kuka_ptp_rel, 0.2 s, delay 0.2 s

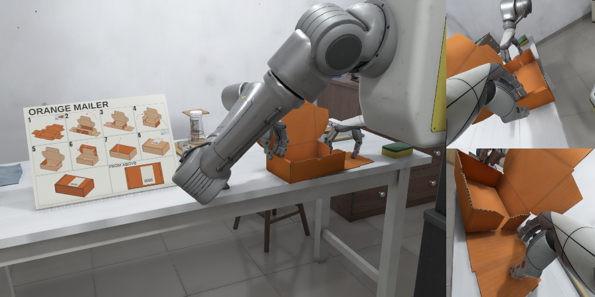R joints 38 59 -72 114 32 -29 32, 570 -166 775, 10 12 -99, 65 75 15, 63, tips 12 11 134, 25 90 136, 7 91 135, -11 91 131. L joints 21 37 -28 123 64 -77 -20, 509 125 835, 0 -9 -100, -27 96 -9, 24, tips 15 -31 134, 25 -70 135, 6 -71 135, -11 -71 131. Torso joints 718. Base. Camera -555 670 1263, 89 -31 -32, -34 -94 -3

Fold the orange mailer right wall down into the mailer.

R: PTP_REL {A1 0.20, A2 -0.09, A3 -0.13, A4 -0.21, A5 0.26, A6 0.05, A7 -0.10}
R: GRIP(61.7)
L: PTP_REL {A1 -0.24, A2 -0.34, A3 -0.51, A4 -1.07, A5 -0.37, A6 0.72, A7 -0.84}
L: GRIP(23.8)
L: SET_index({index_x 1.2, index_y -0.1, index_z 0.3})
